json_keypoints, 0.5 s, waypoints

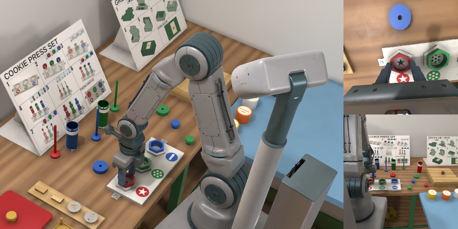R 369 37 45, 0 0 -100, 11 -99 0, 47. Base. Camera -344 1019 1367, 39 -65 -65, -78 -61 13
{"arm": {"points": [369.2, 37.0, 164.6, 365.0, 70.1, 44.6, 372.5, 4.0, 44.6]}, "base": [0.0, 0.0, 0.000]}

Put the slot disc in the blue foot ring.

{"arm": {"points": [360.9, 60.6, 197.7, 356.1, 100.2, 77.7, 365.1, 21.1, 77.6]}}
